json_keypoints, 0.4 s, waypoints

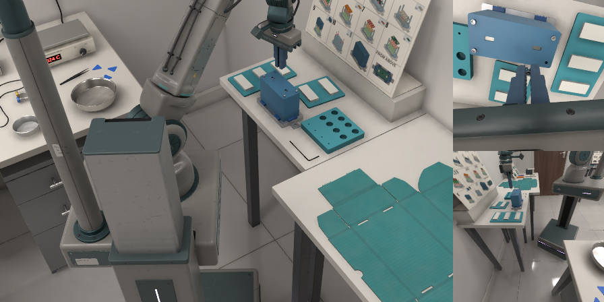R 472 -298 950, 1 0 -100, 69 73 0, 5. Base. Camera -835 -232 1899, 71 6 -70, 2 -100 -6
{"arm": {"points": [471.7, -297.7, 1070.3, 463.9, -307.5, 950.3, 481.1, -289.1, 950.3]}, "base": [0.0, 0.0, 0.000]}

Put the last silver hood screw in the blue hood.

{"arm": {"points": [497.0, -283.0, 1050.4, 492.2, -291.1, 930.3, 503.1, -274.2, 930.4]}, "base": [0.2, -0.2, 0.000]}
